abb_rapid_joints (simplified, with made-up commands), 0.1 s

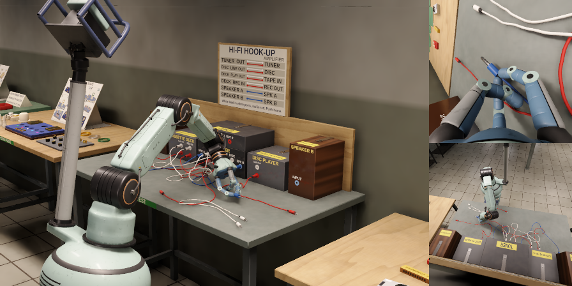R joints -20 43 73 -40 85 -41, 510 33 31, -17 -69 -71, 18 68 -71, 15, tips 0 29 103, 8 0 142, -9 0 142. Torso joints 164. Base. Camera -931 -1426 745, 66 72 -24, 74 -68 0
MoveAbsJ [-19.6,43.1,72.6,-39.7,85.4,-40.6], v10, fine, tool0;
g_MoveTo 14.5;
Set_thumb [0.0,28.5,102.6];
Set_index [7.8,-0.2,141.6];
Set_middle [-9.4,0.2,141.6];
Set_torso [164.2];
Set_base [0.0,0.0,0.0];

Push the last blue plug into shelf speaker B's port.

MoveAbsJ [-19.6,42.8,72.6,-39.7,85.6,-40.8], v20, fine, tool0;
g_MoveTo 0.0;
Set_thumb [0.0,28.8,102.7];
Set_index [-5.2,-1.5,133.8];
Set_middle [3.4,0.0,135.5];
Set_base [-0.2,0.0,0.0];
